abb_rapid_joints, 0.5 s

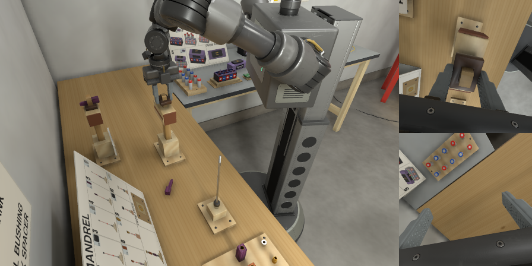R joints -22 147 27 95 -75 50 127, 472 -422 442, 0 0 -100, 0 100 0, 110. L joints 123 16 -114 109 -66 25 -66, 486 120 266, 0 0 -100, -92 -39 0, 39. Torso joints 719. Base. Camera 398 895 724, -4 -78 -63, -100 5 0
T_ROB_R: MoveAbsJ [-22.0,146.7,26.9,94.5,-75.2,49.9,126.7], vmax, fine, tool0;
T_ROB_R: g_MoveTo 110.0;
T_ROB_L: MoveAbsJ [122.6,15.8,-113.9,108.5,-66.4,25.0,-65.5], vmax, fine, tool0;
T_ROB_L: g_MoveTo 38.8;
Set_torso [719.4];
Set_base [0.0,0.0,0.0];

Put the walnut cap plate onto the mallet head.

T_ROB_R: MoveAbsJ [-22.2,146.9,26.9,94.2,-75.2,50.0,126.5], vmax, fine, tool0;
T_ROB_L: MoveAbsJ [121.2,15.5,-115.4,109.1,-64.6,22.9,-64.9], vmax, fine, tool0;
T_ROB_L: g_MoveTo 29.1;
Set_base [0.1,0.0,0.0];
